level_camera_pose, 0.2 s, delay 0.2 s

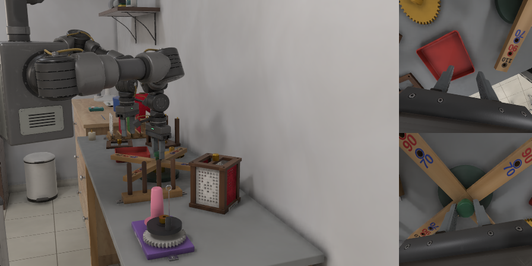R -158 454 1580, 0 100 0, -62 0 78, 34. L -305 408 1771, 0 100 0, -42 0 -91, 50. Base. Camera 541, 0 23 97, 100 0 0
R460614645500600500438500578034 L424602693500600500458500409050 B500500500

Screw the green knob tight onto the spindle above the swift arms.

R461613645500600499523501597026
